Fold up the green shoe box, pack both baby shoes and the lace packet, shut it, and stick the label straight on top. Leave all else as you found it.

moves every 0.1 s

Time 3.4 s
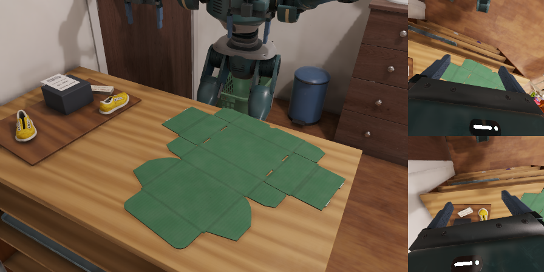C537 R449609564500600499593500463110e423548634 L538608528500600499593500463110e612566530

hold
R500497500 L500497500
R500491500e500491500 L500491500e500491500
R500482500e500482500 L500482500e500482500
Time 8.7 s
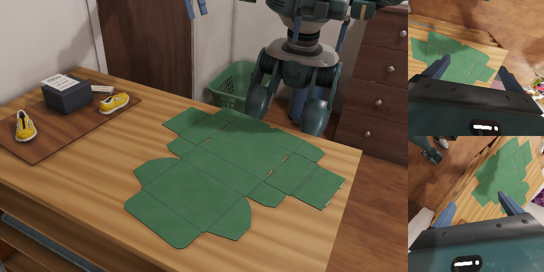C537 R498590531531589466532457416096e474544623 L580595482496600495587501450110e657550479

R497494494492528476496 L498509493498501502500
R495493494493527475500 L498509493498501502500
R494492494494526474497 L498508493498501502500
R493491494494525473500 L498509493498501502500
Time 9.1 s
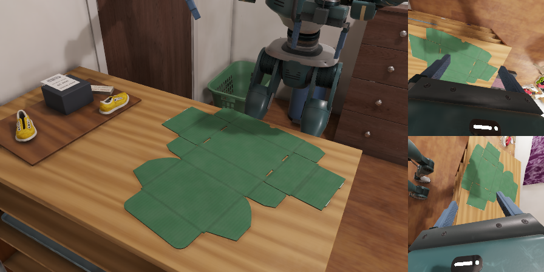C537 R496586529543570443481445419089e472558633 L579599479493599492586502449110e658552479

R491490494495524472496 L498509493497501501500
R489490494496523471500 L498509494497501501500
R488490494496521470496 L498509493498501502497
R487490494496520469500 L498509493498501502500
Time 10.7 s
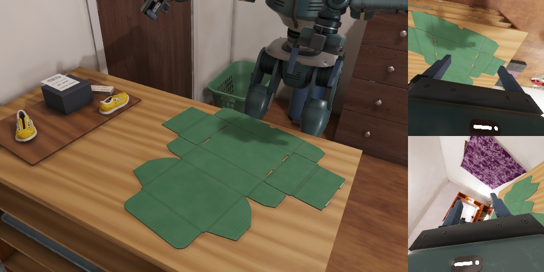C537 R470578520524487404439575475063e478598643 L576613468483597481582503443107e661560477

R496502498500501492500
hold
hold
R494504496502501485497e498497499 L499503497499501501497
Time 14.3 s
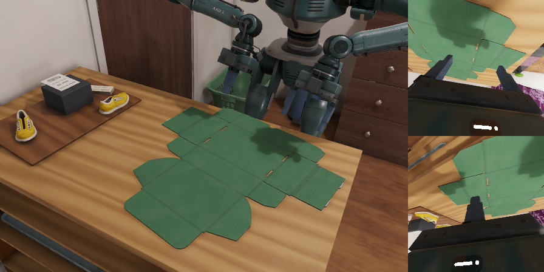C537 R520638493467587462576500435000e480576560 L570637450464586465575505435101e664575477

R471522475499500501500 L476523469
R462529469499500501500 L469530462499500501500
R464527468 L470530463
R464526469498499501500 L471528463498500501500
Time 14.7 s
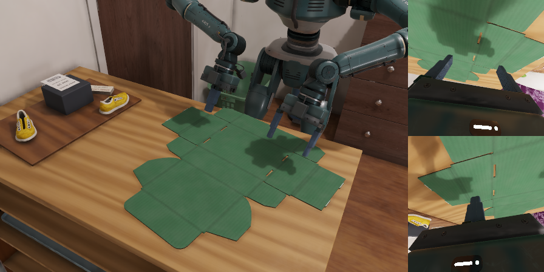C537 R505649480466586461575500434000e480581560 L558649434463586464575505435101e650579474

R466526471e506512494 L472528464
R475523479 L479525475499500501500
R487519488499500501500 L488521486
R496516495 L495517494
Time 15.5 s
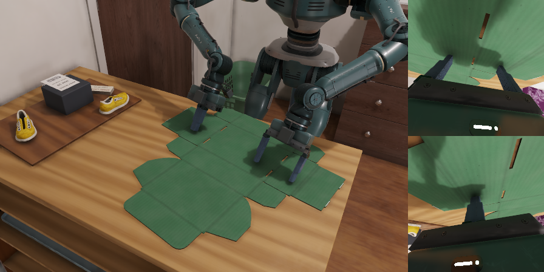C537 R496660473465584459576500435000e483588558 L550660425463584462576504435101e635588475

R500507513501497499500 L503507517502498501500
R501507527501495499500 L507507534502496501500
R502508537502495499500e481497525 L511507546503495500500
R503508538503495498500e483496524 L511507548504494500500
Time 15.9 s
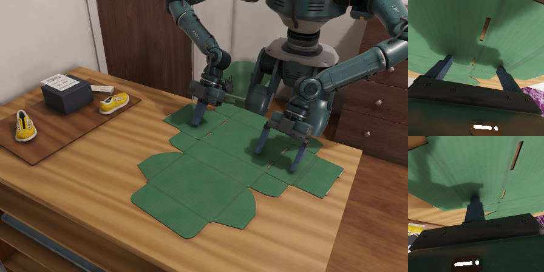C537 R496660482468584457580500440000e478587564 L553660437465584459579503438101e640587475

R502508537504494498500e484497525 L511507546504494500500
R502508538504494499500e485498526 L511507546504494500500
R502508539503495499500e486499527 L512507547504494500500
R502508538503495499500e488497525 L512506546504494500500
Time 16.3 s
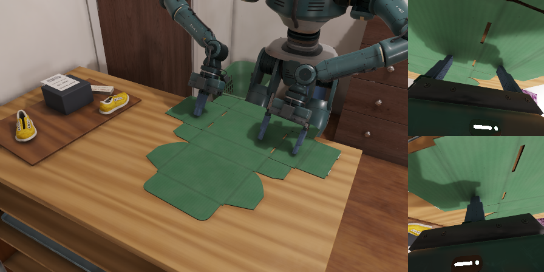C537 R498660494471585455584500446000e472585575 L557660453468585458583504444101e645587475

R503508536504496499500e490499523 L512506545504494499500
R505508533504497499500e492502521 L512506543504495499500
R507508527e495502514 L512506536504496500500
R508508523503499499500 L512506529
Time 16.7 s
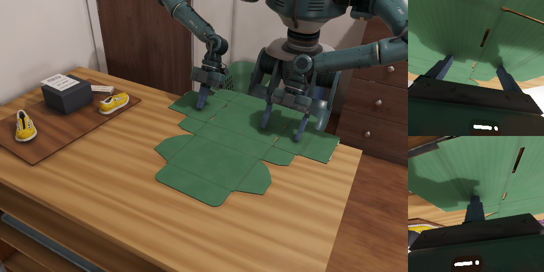C537 R500660506474585455586500450000e469585583 L562661469471585457586503449101e646588475

R506508516 L508506518
hold
hold
hold
R498508505 L501506508
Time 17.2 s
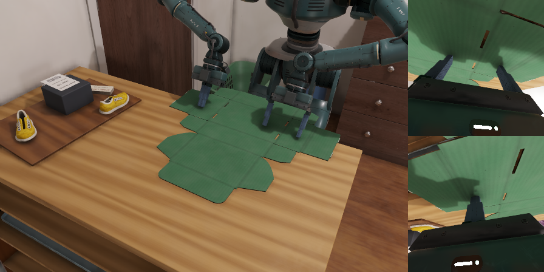C537 R501660508474585455587500450000e468585585 L563661472471586457586503449101e647589475

R495508506 L500506512
L499507512
R495508505
hold
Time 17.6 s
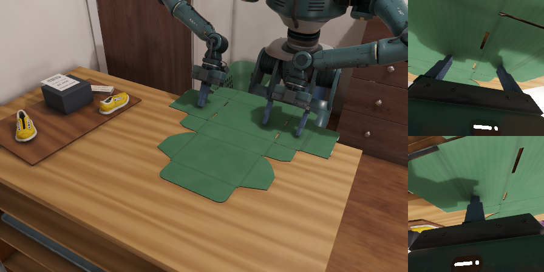C537 R500660509475586455587499451000e468584586 L563661474472586456586503450101e646589475

hold
R503495506 L503492503503501501500
R507482508502503498500 L505480505
R500471506498506491500 L498478517502500501500
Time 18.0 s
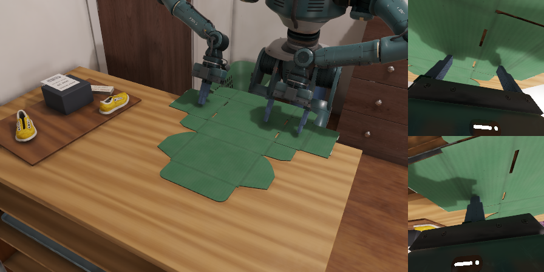C537 R501657511475587456586499449000e468583587 L564657475471586459586504449101e648587475

R487469505495510484500 L489488536501499499500
R474472503493512478500 L480498548501499498500
R469475501492513475500e495489548 L478501551500499497500
R469478499493513474500e498491541 L479503550500499497500
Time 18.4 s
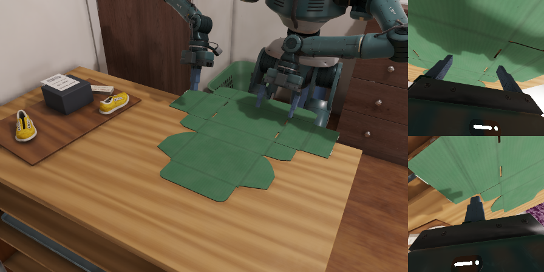C537 R493645512493587451573471438000e465579605 L558655493474587459587502450101e634589475

R472481497495513474500e500495530 L479504548500499498500
R475487494498513473500e500497516 L484512537501499498500
R480493491502512473500e500500503 L490518524
R485497488505512473500 L496519511
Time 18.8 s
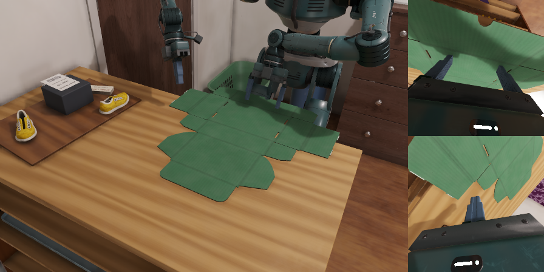C537 R482639510516583447545446429000e465577613 L552659509477588459587500451101e618595480

R490501486508511473500 L498513503500500500500
R491504484509510473500 L499510500
R492505483510509473500 L500510500
R493505483510509474500 L500511500
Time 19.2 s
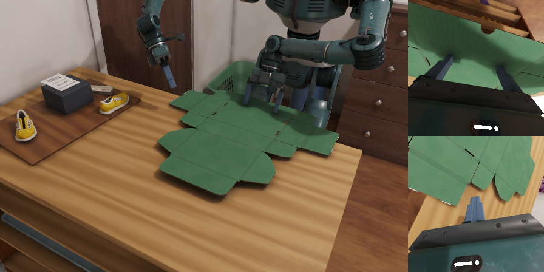C537 R478640505537579452516443419000e465581603 L551663509477588459587500451101e617598482

R493505483510510474500 L500510500
R493507483510510474500 L500507500
R493509483510509475500
R499518485507507482500
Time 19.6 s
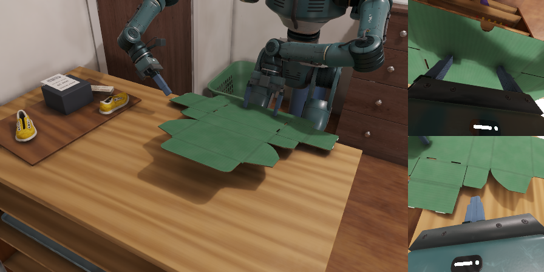C537 R474643497562565456482457411000e468588589 L551666509477588459587500451101e617599482

R505528488504505490500
R510535493502502496500
R511534494e511523490
R507522497
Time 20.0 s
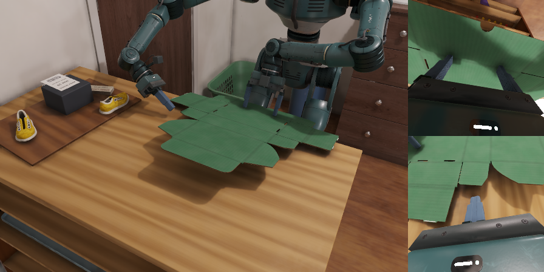C537 R478655493567560456475463411000e472597581 L551666509477588459587500451101e617599482

hold
hold
hold
hold
R511502493
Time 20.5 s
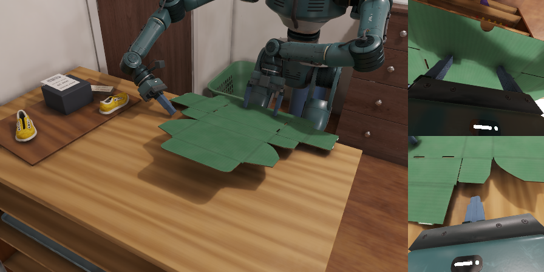C537 R478657493566560456475463411000e473599581 L551666509477588459587500451101e617599482

R523504486500499500500
R531504483
R528502484 L500499500
R518501490 L500493500
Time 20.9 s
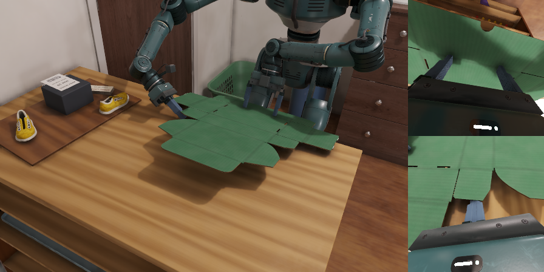C537 R489658487567560457475463411000e474600578 L551666509477588459587500451101e617599482

L499486499
R500500500 L498476493501500499500
L496470485504500498500
L493477470508501496500
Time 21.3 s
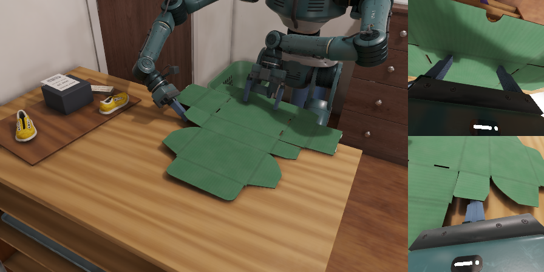C537 R490659486567560457475463411000e475600578 L551659508478589460587500451101e618593480

L489489457511501494500
L487496449512501493500
L487498450513501494500
L490506462511501495500
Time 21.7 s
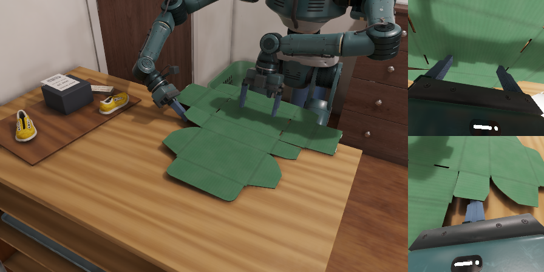C537 R490659486567560456475463411000e475600578 L546654490486596475587499450101e623588477

L494516474508501496500
L497521488504501497500
L499518496
L499516501500500500500
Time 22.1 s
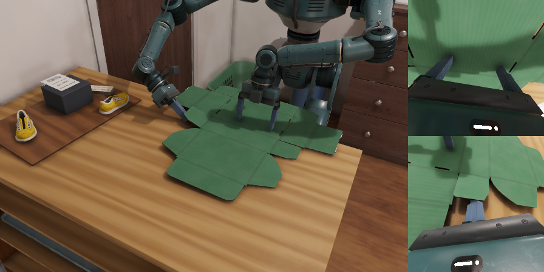C537 R490659486567560456475463411000e475600578 L543661480491598485586500449101e621591478

L500515500
hold
L501510500
hold
